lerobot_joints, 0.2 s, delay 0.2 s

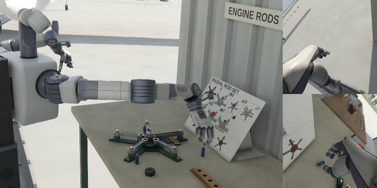R joints 98 53 -114 66 -112 91 -65, 591 -557 78, 0 0 -100, -19 -98 0, 27, tips 15 26 124, 24 68 125, 6 68 125, -10 41 66, -22 39 60. L joints 99 90 -85 120 -113 80 -124, 470 450 202, 0 0 -100, -91 -42 0, 96, tips 15 12 123, 21 -106 124, 4 -106 125, -13 -107 122, -28 -104 102. Torso joints 683. Base. Camera -608 -1533 796, 61 72 -32, 77 -64 3
{"right_j1.pos": 98.0, "right_j2.pos": 53.4, "right_j3.pos": -113.8, "right_j4.pos": 65.9, "right_j5.pos": -112.2, "right_j6.pos": 91.4, "right_j7.pos": -65.1, "right_grip.pos": 29, "right_thumb_x.pos": 15.0, "right_thumb_y.pos": 25.8, "right_thumb_z.pos": 124.2, "right_index_x.pos": 23.8, "right_index_y.pos": 68.0, "right_index_z.pos": 125.1, "right_middle_x.pos": 6.5, "right_middle_y.pos": 68.5, "right_middle_z.pos": 125.0, "right_ring_x.pos": -10.2, "right_ring_y.pos": 40.6, "right_ring_z.pos": 66.2, "right_little_x.pos": -21.7, "right_little_y.pos": 38.9, "right_little_z.pos": 59.9, "left_j1.pos": 99.2, "left_j2.pos": 89.8, "left_j3.pos": -85.3, "left_j4.pos": 120.2, "left_j5.pos": -113.3, "left_j6.pos": 80.4, "left_j7.pos": -124.5, "left_grip.pos": 100, "left_thumb_x.pos": 15.1, "left_thumb_y.pos": 12.0, "left_thumb_z.pos": 123.1, "left_index_x.pos": 21.1, "left_index_y.pos": -105.6, "left_index_z.pos": 124.2, "left_middle_x.pos": 4.0, "left_middle_y.pos": -106.2, "left_middle_z.pos": 125.3, "left_ring_x.pos": -12.5, "left_ring_y.pos": -106.9, "left_ring_z.pos": 121.5, "left_little_x.pos": -28.1, "left_little_y.pos": -104.4, "left_little_z.pos": 102.2, "t1.pos": 682.7, "forward.pos": 0.0, "left.pos": 0.0, "turn_left.pos": 0.0}

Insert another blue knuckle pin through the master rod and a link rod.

{"right_j1.pos": 97.5, "right_j2.pos": 53.3, "right_j3.pos": -113.8, "right_j4.pos": 65.6, "right_j5.pos": -112.4, "right_j6.pos": 90.9, "right_j7.pos": -64.5, "right_grip.pos": 28, "right_thumb_x.pos": 15.0, "right_thumb_y.pos": 25.4, "right_thumb_z.pos": 123.7, "right_index_x.pos": 23.7, "right_index_y.pos": 68.0, "right_index_z.pos": 125.1, "right_middle_x.pos": 6.4, "right_middle_y.pos": 69.1, "right_middle_z.pos": 125.0, "right_ring_x.pos": -10.2, "right_ring_y.pos": 40.6, "right_ring_z.pos": 66.2, "right_little_x.pos": -21.5, "right_little_y.pos": 38.9, "right_little_z.pos": 60.0, "left_j1.pos": 99.2, "left_j2.pos": 89.8, "left_j3.pos": -85.3, "left_j4.pos": 120.2, "left_j5.pos": -113.3, "left_j6.pos": 80.4, "left_j7.pos": -124.4, "left_grip.pos": 100, "left_thumb_x.pos": 15.0, "left_thumb_y.pos": 12.0, "left_thumb_z.pos": 123.1, "left_index_x.pos": 21.1, "left_index_y.pos": -105.6, "left_index_z.pos": 124.2, "left_middle_x.pos": 3.9, "left_middle_y.pos": -106.2, "left_middle_z.pos": 125.3, "left_ring_x.pos": -12.6, "left_ring_y.pos": -106.9, "left_ring_z.pos": 121.5, "left_little_x.pos": -28.2, "left_little_y.pos": -104.4, "left_little_z.pos": 102.2, "t1.pos": 682.8, "forward.pos": 0.0, "left.pos": 0.0, "turn_left.pos": 0.0}
